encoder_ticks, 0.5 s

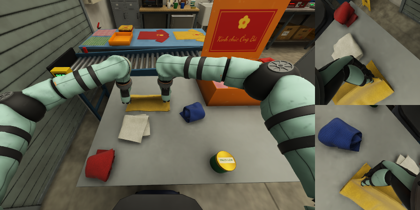R joints 108 34 -89 73 127 -93 -87, 610 -47 66, 62 -6 -78, -78 7 -62, 0, tips 13 36 105, 19 45 106, 4 42 105. L joints 87 48 -62 88 119 -114 -78, 597 158 69, 62 8 -78, 78 9 62, 0, tips 10 -33 105, 18 -37 104, 3 -41 107. Torso joints 150. Base. Head 0 36. Camera 213 1 475, 64 0 -77, 0 -100 0
3272,2430,1031,2877,3495,995,1060,0,13,36,105,19,45,106,4,42,105,3036,2599,1340,3052,3407,752,1155,0,10,-33,105,18,-37,104,3,-41,107,150,0,0,2048,2049,2453

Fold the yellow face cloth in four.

3261,2444,1010,2931,3497,1025,1078,0,20,80,77,14,15,88,5,28,97,3007,2612,1332,3097,3414,765,1175,0,19,-73,79,14,-14,88,5,-24,96,151,0,0,2048,2049,2453
